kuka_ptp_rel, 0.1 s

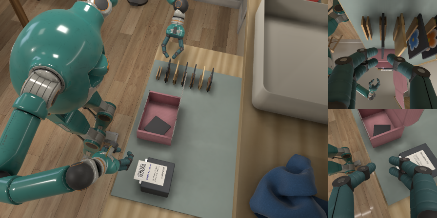R joints 1 77 44 117 120 -84 45, 374 -349 986, 23 64 -73, 94 -34 0, 24, tips 0 -21 145, 12 20 147, -12 20 147. L joints 79 99 -63 116 -41 54 17, 429 224 923, 1 -70 -72, 100 -2 3, 16, tips 0 17 145, 12 -17 147, -12 -16 146. Torso joints 406. Base. Camera 538 -650 1828, -7 53 -85, 97 23 7

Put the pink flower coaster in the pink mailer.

R: GRIP(24.3)
L: PTP_REL {A1 -0.11, A2 0.07, A3 -0.06, A4 -0.21, A5 0.17, A6 0.11, A7 -0.37}
L: GRIP(16.9)
